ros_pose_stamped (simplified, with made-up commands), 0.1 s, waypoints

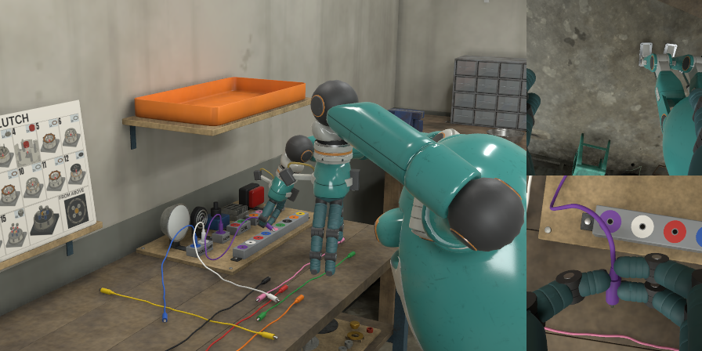R 522 -327 107, 41 -4 -91, -7 -100 1, 3, tips 0 -11 129, 12 8 129, -12 9 131. L 232 371 325, 0 0 -100, 0 -100 0, 126, tips 0 75 145, 12 -74 147, -12 -74 147. Base. Camera 58 1483 752, 24 -93 -26, -97 -25 0
right_pose: {position: {x: 0.5221, y: -0.3270, z: 0.1072}, orientation: {x: 0.977, y: -0.035, z: 0.210, w: 0.013}}
right_gripper: {position: 0.0028}
right_thumb: {thumb_x: 0.0000, thumb_y: -0.0114, thumb_z: 0.1294}
right_index: {index_x: 0.0115, index_y: 0.0080, index_z: 0.1294}
right_middle: {middle_x: -0.0115, middle_y: 0.0091, middle_z: 0.1311}
left_pose: {position: {x: 0.2325, y: 0.3705, z: 0.3255}, orientation: {x: 1.000, y: 0.000, z: 0.001, w: 0.000}}
left_gripper: {position: 0.1261}
left_thumb: {thumb_x: 0.0000, thumb_y: 0.0751, thumb_z: 0.1454}
left_index: {index_x: 0.0115, index_y: -0.0740, index_z: 0.1466}
left_middle: {middle_x: -0.0115, middle_y: -0.0740, middle_z: 0.1466}
base: {forward: 0.0000, left: 0.0000, turn_left: 0.000}

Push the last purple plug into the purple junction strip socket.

right_pose: {position: {x: 0.5297, y: -0.3292, z: 0.1070}, orientation: {x: 0.957, y: 0.065, z: 0.284, w: -0.017}}
right_gripper: {position: 0.0000}
right_thumb: {thumb_x: 0.0000, thumb_y: 0.0066, thumb_z: 0.1164}
right_index: {index_x: 0.0115, index_y: -0.0058, index_z: 0.1214}
right_middle: {middle_x: -0.0115, middle_y: -0.0079, middle_z: 0.1210}
left_pose: {position: {x: 0.2330, y: 0.3699, z: 0.3250}, orientation: {x: 1.000, y: 0.000, z: 0.000, w: 0.000}}
base: {forward: -0.0002, left: -0.0004, turn_left: 0.000}
